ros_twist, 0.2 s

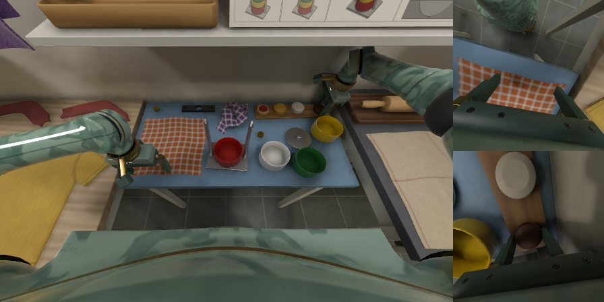R 633 -410 24, 7 0 -100, 100 -1 7, 51. L 345 249 46, -1 0 -100, -5 100 0, 110. Base. Camera 160 0 506, 48 0 -88, -1 -100 0

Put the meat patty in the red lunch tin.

right_twist: {linear: {x: -0.004, y: 0.000, z: 0.039}, angular: {x: 0.00, y: 0.00, z: 0.00}}
right_gripper: {position: 0.050}
left_twist: {linear: {x: 0.000, y: 0.000, z: 0.000}, angular: {x: 0.00, y: 0.00, z: 0.00}}
left_gripper: {position: 0.110}
cmd_vel: {linear: {x: 0.000, y: 0.000}, angular: {z: 0.00}}
